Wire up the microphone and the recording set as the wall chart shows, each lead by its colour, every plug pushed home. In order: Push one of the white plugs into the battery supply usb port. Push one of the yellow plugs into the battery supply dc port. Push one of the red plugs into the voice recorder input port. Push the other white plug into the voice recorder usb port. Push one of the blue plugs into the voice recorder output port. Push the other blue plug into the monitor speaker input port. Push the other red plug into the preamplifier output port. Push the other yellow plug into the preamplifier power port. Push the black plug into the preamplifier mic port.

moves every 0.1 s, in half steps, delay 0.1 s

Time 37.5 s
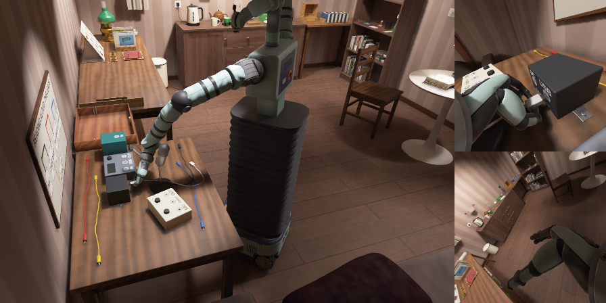C534 R505619771432528568572543554081t513490603i518589604m503590605e579565746 L402742542454586479469506595007t514476591i515450592m505462553e458647565

L498494499t500493496i502511493
L496494503
L498492504t502493496
L498492504
L498492504m500500501
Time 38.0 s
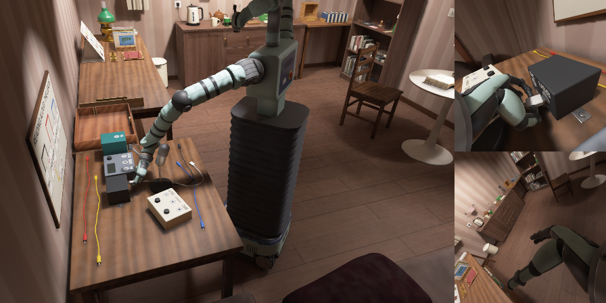C534 R506619771432528568572543554081t513490603i518589604m503590605e579565746 L402741542454586479469506595007t513476591i519450592m505462552e458647565

L500496500t502491495i499513491
L501500498t503488495i500515490
L502502496t503486493i500517488
L503504495t503490495i501513491m500500499
L504506493t503491496i502512493
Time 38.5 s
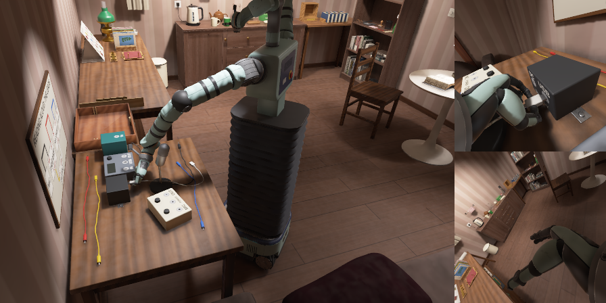C534 R506619772432528568572543554081t513490603i518589604m503590605e579565746 L401741542454586479469506595007t514476591i516450592m505462553e458647565

L504504493t503489494i503514491
Lt503486493i504515490
L501494498t503484491i504517488m500500501
L499490502t503482490i505518487
L497490501498498499500t503480489i505520485
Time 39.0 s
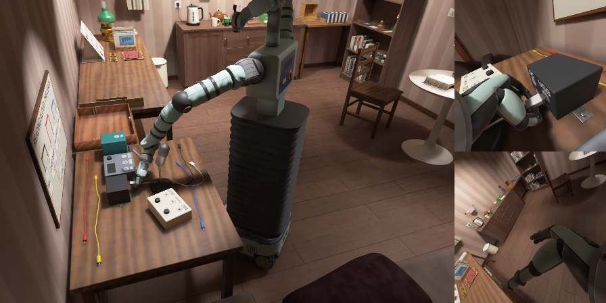C534 R506619772432528568572543554081t513490603i518589604m503590605e579565746 L402742542454586479469506595007t515476591i515451592m505462552e458648565

L496492498488498496500
L497496496481500493500
L499498497498500499500
L500498496521500508500
L499496493528500512500
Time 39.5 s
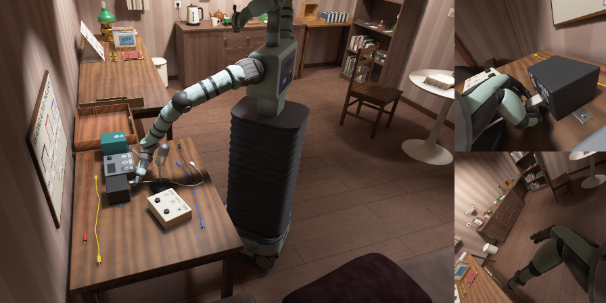C534 R505619772432529568572543554081t513490603i518589604m503590605e579565746 L401741542456586476469510595007t515476592i515451592m505462553e457649568

L499496493522498509500
L500496496502498501500
L499496497483500494500
L499496497485500495500
L499496497
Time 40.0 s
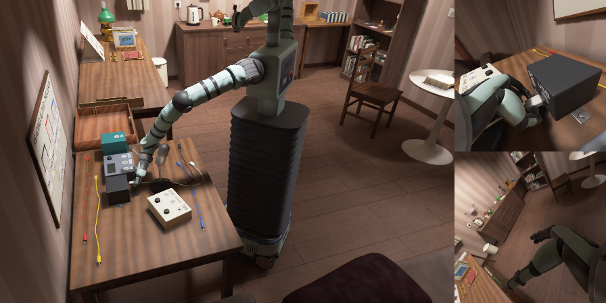C534 R506619772432529568572543554081t513490603i518589604m503590605e579565746 L401741541454587479469506595007t514476592i515451592m505462553e458648565

hold
hold
hold
hold
hold
L498496499
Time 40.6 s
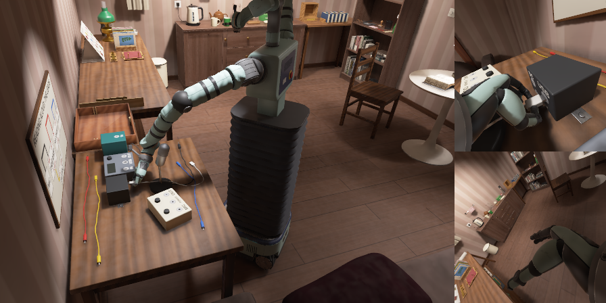C534 R506619772432528568572543554081t513490603i518589604m503590605e579565746 L401741541454586479469507595007t514476592i515451592m505462553e458648565

L496494500
L490494497
L485494495
L483494494
L479496494
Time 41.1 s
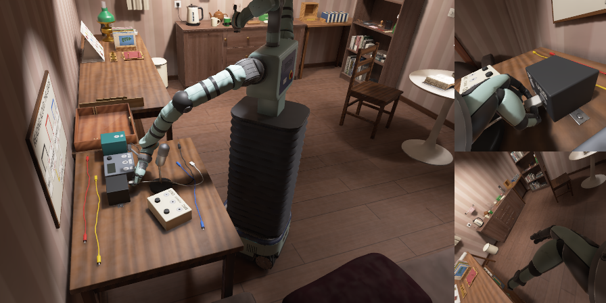C534 R506619772432528568572543554081t513490603i518589604m503590605e579565746 L400741541454586479469507595007t512476592i515450592m505462553e458648566

L477498493
L477496493
L480496495t506480488i505520486
L486498497
hold
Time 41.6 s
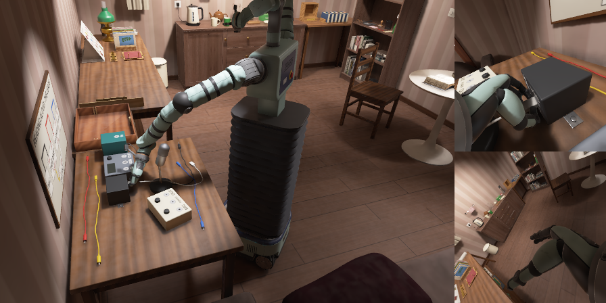C534 R506619772432528568572544554081t513490603i518589604m503590605e579565746 L397741541454586479469507595007t511476591i515450592m505462553e458650568

L493498496
L502498496
L512498499
L513498500
hold
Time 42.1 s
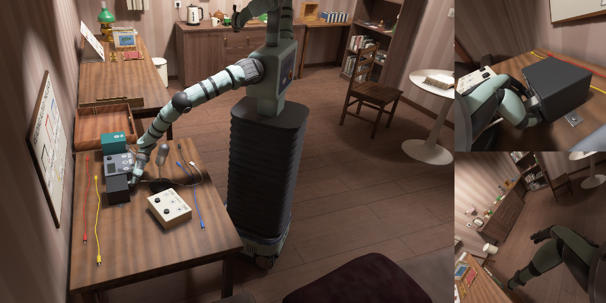C534 R505619772432529568572543554081t513490603i518589604m503590605e579565746 L398741541454586479469507595007t514476592i515451592m505462553e457649567

L507496499
hold
Lt501479487
hold
hold
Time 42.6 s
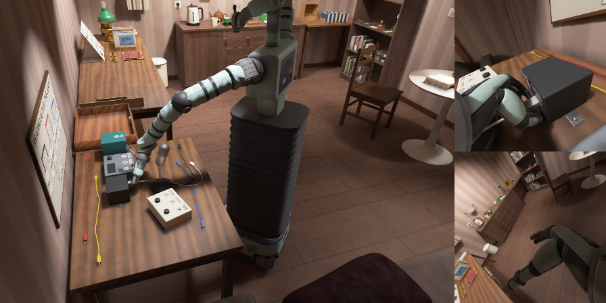C534 R505619771432528568572543554081t513490603i518589604m503590605e579565746 L398741541454586479469507595007t515476592i515451592m505462553e458649567

hold
hold
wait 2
L503496499
hold
hold
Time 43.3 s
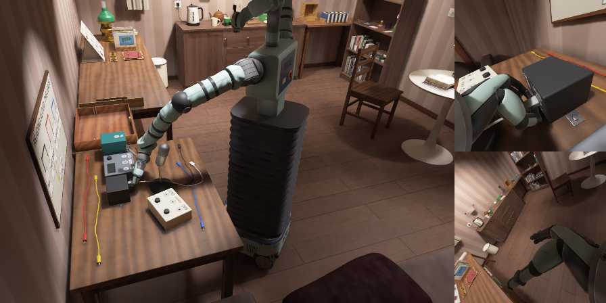C534 R505619771432528568572543554081t513490603i518589604m503590605e579565746 L398741541454586479469507595007t514476592i515451592m505462553e458649567

hold
L502496501
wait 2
Lt501480487
hold
Lt500488493i502512493
Lt500499500i500502500
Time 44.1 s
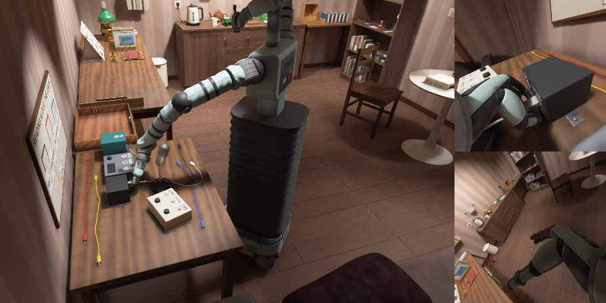C534 R506619771432528568572543554081t513490603i518589604m503590605e579565746 L398741541454586479469507595007t514476592i517451592m505462553e458649567

Lt500501500i499500500
Lt501503500i496499499
Lt501503500i499498499
Lt500503500i499498499
Lt500507499i498490499m500501503
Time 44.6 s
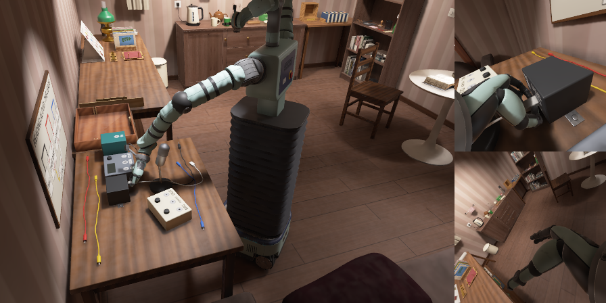C534 R505619771432528568572543554081t513490603i518589604m503590605e579565746 L398741541454586479469507595011t514479592i515448592m505462553e458649567

Lt500506500i498489499m500501506
L503496499t500502499i499492500m500502506
Lm500500505
Lm500500504
Li500501500
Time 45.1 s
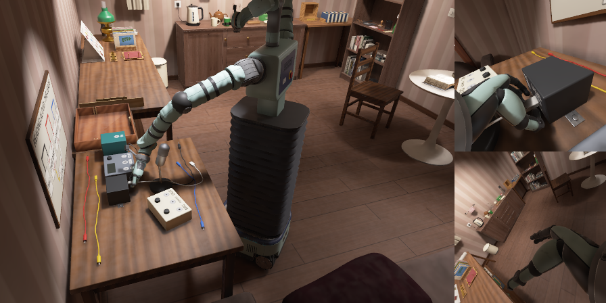C534 R506619771432528568572543554081t513490603i518589604m503590605e579565746 L398741541454586479469507595020t514483591i514438592m505464560e458649567

Lm500500502
Lm500500502
L504492500
L506484501
L510470503
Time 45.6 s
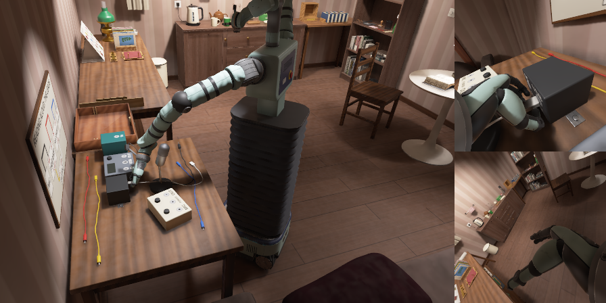C534 R505619771432528568572543554081t513490603i518589604m503590605e579565746 L398740541454586479469507595019t514483591i514439592m505464563e457649567

L517452506
L520434510m500500499
L524420514
L521418524501506498500t500499499i500501499
L507430539501516498500t501495498i501505498m500500499
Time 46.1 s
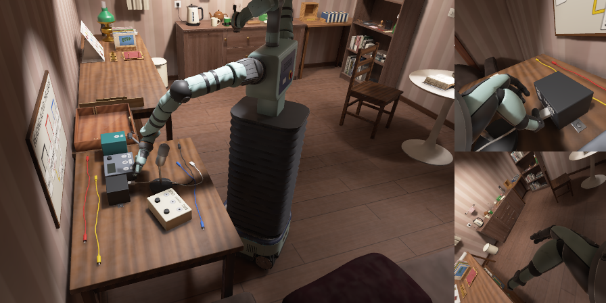C534 R506619771432528568572543554081t513490603i518589604m503590605e579565746 L403722545454586480471506596019t514483591i514439592m505464562e458630558

L490446555501524498500t500499500i500501500m500499500
L477462569501530498500t501495499i501505499m500500499
L470468577501534498500t500501501i500499501m500500501
L468470578504536497500t500499500i500502500m500501500
L469470576504536497500t500501501i500498501m500500501
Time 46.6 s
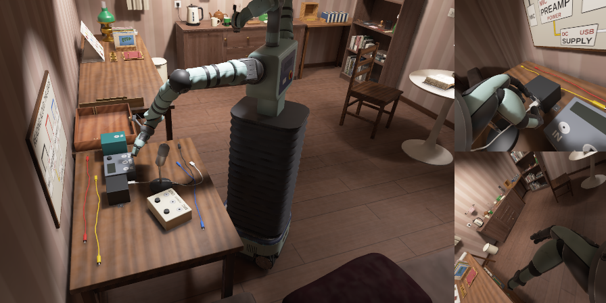C534 R505619771432528568572543554081t513490603i518589604m503590605e579565746 L397712564452588496500505600014t514479590i514443591m505464562e457622559

L470470577503536499500
L468468578503536499500
L468470578503536499500
L468470578503536499500
L468470578503536499500
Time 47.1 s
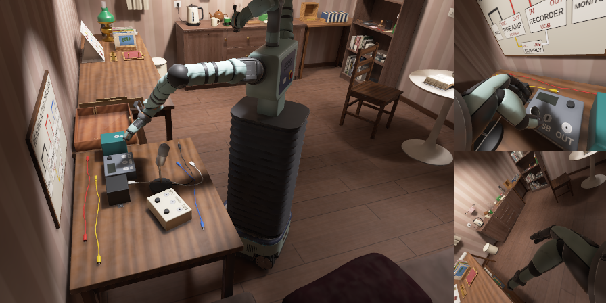C534 R506619771432528568572543554081t513490603i518589604m503590605e579565746 L387704586455588514534503594015t514480591i515441592m505463563e455619564

L468470578503536499500
L466468577503536499500
L468470578503536499500
L468470578503536499500
L468468578503536499500
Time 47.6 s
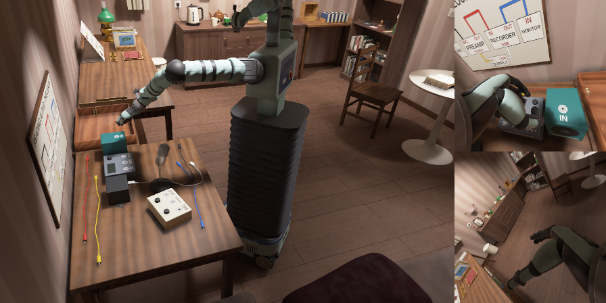C534 R506619771432528568572543554081t513490603i518589604m503590605e579565746 L378697609464589529564501577015t514480591i515441592m505463563e452617570

L468468578503536499500
L466470577503536499500
L465470579503536499500
L466470577503536499500
L466468577503536499500
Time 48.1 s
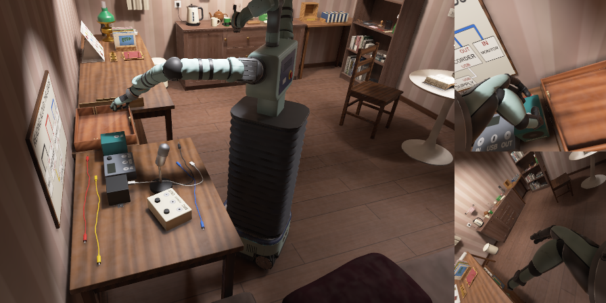C534 R506619771432528568572543554081t513490603i518589604m503590605e579565746 L368690631479589541587498550015t514480591i515441592m505463563e449618581

L467470575503534499500
L468472573503534499500
L473476563503528499500
L483482543503520499500
L490488524502512501500
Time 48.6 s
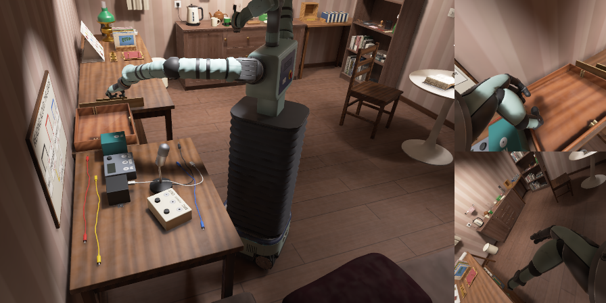C534 R506619772432529568572543554081t513490603i518589604m503590605e579565746 L361684649492588546597496525015t514480591i515441592m505463563e447622593

hold
L503496499
hold
hold
hold
hold
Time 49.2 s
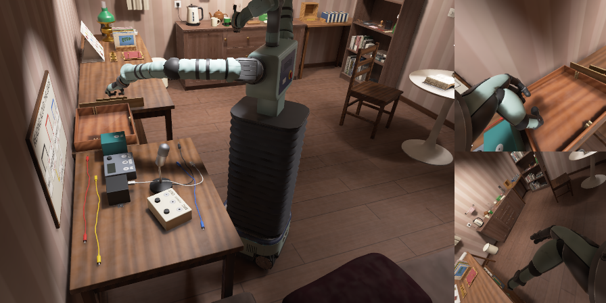C534 R506619772432528568572543554081t513490603i518589604m503590605e579565746 L360683651493588547598496522015t514480591i515441592m505463563e446624596

hold
hold
B499502501
B497509502
L504496496 B494519504
B490530506
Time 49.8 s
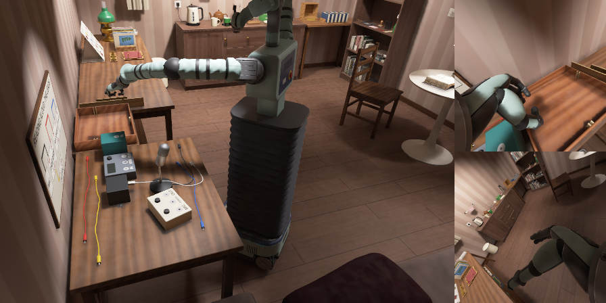C534 R505620769432529567572544554081t513490603i518589604m503590605e578565742 L359683647493588546597496523015t514480591i515441592m505463563e446624591

B486539509
B484547511
B482554512
B480558512
B479560513
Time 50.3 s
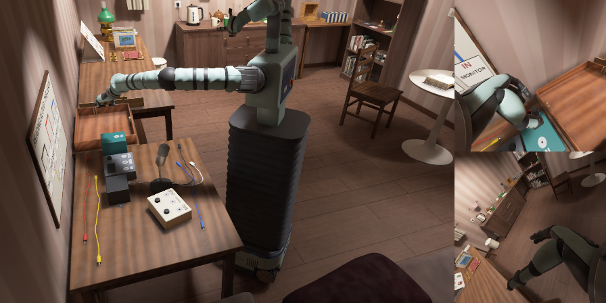C534 R497619740429528565570543557081t513490603i518589604m503590605e572565721 L357683612491588547596496526015t514480591i515441592m505463563e446624565

B479561514
B479559513
B481556512
B483551512
B485544510
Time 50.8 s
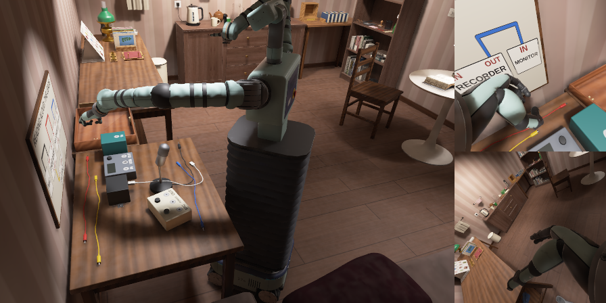C534 R490618702426528561567543561081t513490603i518589604m503590605e566565687 L355683568489588546595496531015t514480591i515441592m505463563e447624526

B488535508
B491526506
B494516503
hold
hold
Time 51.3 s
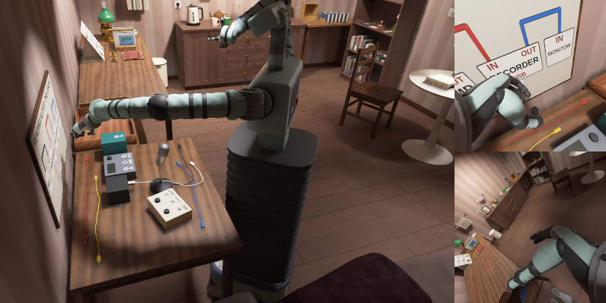C534 R487618684425528560565543562081t513490603i518589604m503590605e563566670 L356683548488588546594496533015t514480591i515441592m505463563e448624505

hold
hold
hold
hold
hold
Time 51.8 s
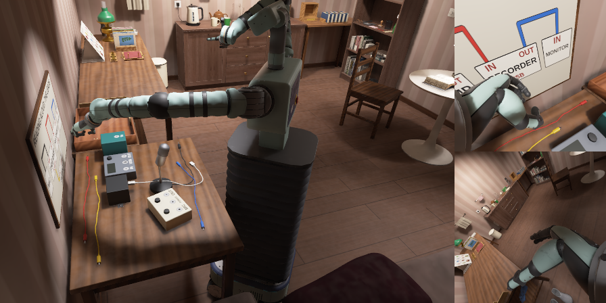C534 R487619686425528559565543562081t513490603i518589604m503590605e563565669 L356683549488588546594496533015t514480591i515441592m505463563e448624504

hold
hold
hold
hold
R503506499e496510503 L503506499e499512502
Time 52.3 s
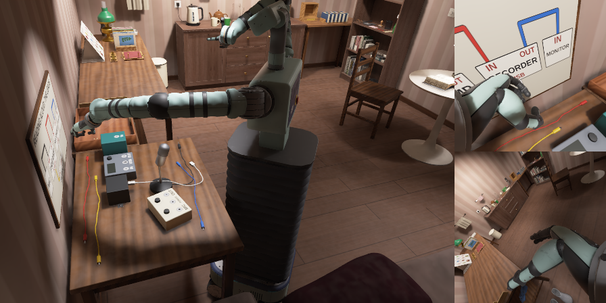C534 R487619686425529559565543562081t513490603i518589604m503590605e563565669 L356683549488588546594496533015t514480591i515441592m505463563e448624505

R502518496e494522504 L504518497e496524498
R501530498e495534502 L503532499e495534497
R500538500e496540500 L503540499e493540496
R499546502e492540498 L502548501e492546494
R502548501e490538497 L502546501500500500500e491546496
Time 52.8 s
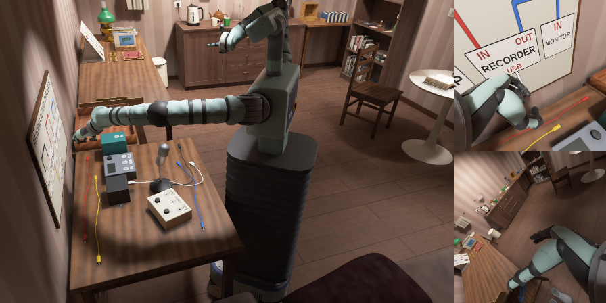C534 R486628686425529559565543562081t513490603i518589604m503590605e561572670 L356692549488588546594496533015t514480591i515441592m505463563e447631503

R503542499e494538499 L503540499e492542494
R503534499500500500500e496538500 L504536497e492538494
R504532500e497538501 L504534500e492536494
R503536499e494536499 L504534500e492538494
R502536501e494538499 L503534499e492538494
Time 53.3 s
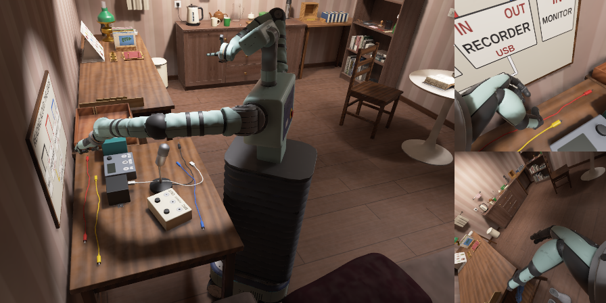C534 R486640686425529559565543562081t513490603i518589604m503590605e561583670 L356705549488588546594496533015t514480591i515441592m505463563e445642501

R502536501e496538500 L502534501501500498500e490538493
R502538501e494538499 L503536499e490540493
R503534499e496538500 L503534499e491538491
R503532499e496538500 L503532499e491538491
R503532499e496538500 L504532500e490538493
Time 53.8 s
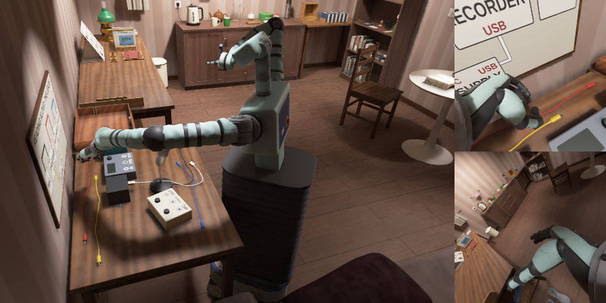C534 R486651686425529559565543562081t513490603i518589604m503590605e560593670 L355716549489588546594495533015t514480591i515441592m505463563e443652498

R503532499e497540501 L504530500e491536491
R504534500e498542499 L504534502e489540490
R504536500e498544499 L503534499e490544488
R503534499e499546502 L503528499e491542487
R500528500e500548504 L503520499499500502500e491538487
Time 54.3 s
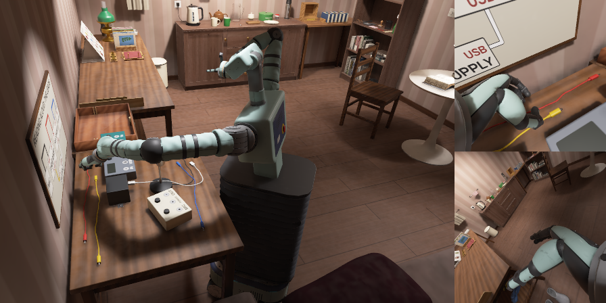C534 R486661686425529559565543562081t513490603i518589604m503590605e561605670 L356726549488588546594495533015t514480591i515441592m505463563e440662494

R499522502499500497500e496536504 L503510499e495530488
Re490514502 L504496500e498516495
L504492500502500501500
hold
hold
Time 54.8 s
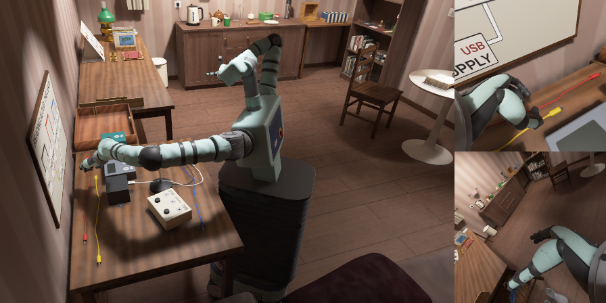C534 R486665686425530559566543562081t513490603i518589604m503590605e562612671 L356727549487588546594496533015t514480591i515441592m505463563e440668491

hold
L502512501
L502522501500502500500
L502534501
L503542504500502500500
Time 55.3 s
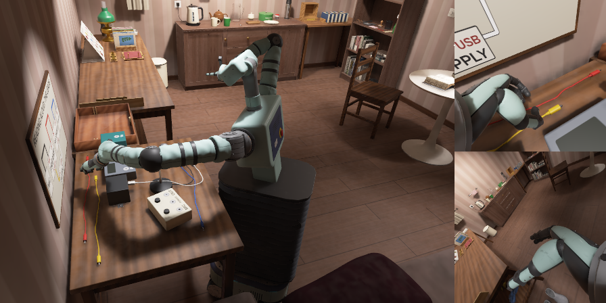C534 R486665686425530559566543562081t513490603i518589604m503590605e562612671 L356732549488588546594496533015t514480591i515441592m505463563e439671492

L503536504
L502524501
L502512501
hold
hold
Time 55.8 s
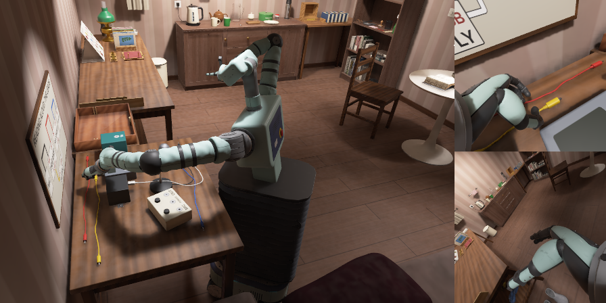C534 R486665686425530559566543562081t513490603i518589604m503590605e562612671 L356739549488588546595496532015t514480591i515441592m505463563e439674493

hold
hold
R502498501
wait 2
L500506509498500499500
L495514520496498498500
L489524530495496497500
L488532537493496496500
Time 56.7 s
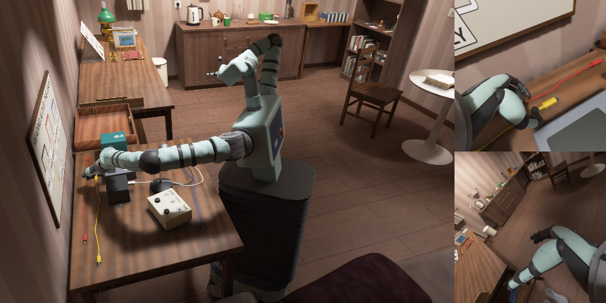C534 R486665686425530559566543562081t513490603i518589604m503590605e561612671 L354741552489589544594495533015t514480591i515441592m505463563e438676496

L491536531494496499500
L495532520t500497500i500503500
L499522511t500495500i500505500
L500514504i500505500
L502506501i500505500
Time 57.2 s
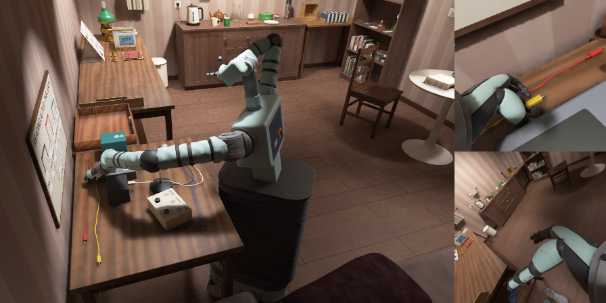C534 R485665686425530559566543562081t513490603i518589604m503590605e561612671 L352750558489590541594495535010t514477591i514444592m505463563e435682507

Li500505500
Lt501499500i501505500
Lt501498500i501505500
Lt500497500i500505500
Lt500497500i501505500
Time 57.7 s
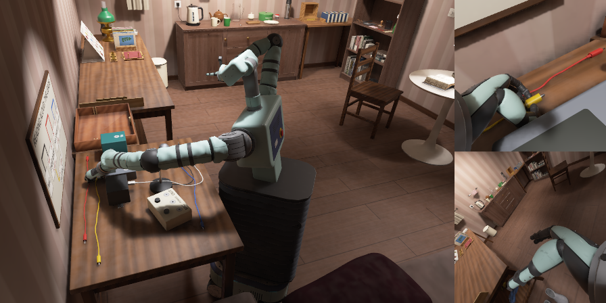C534 R486665686425530559566543562081t513490603i518589604m503590605e561612671 L352750558488590541594496535005t515474591i515449592m505463563e435683508

Lt500501499i500501499
Lt501493496i502509495m500500498
Lt502484491i503516490m500500497
Lt503479488i504520487
Lm500500497
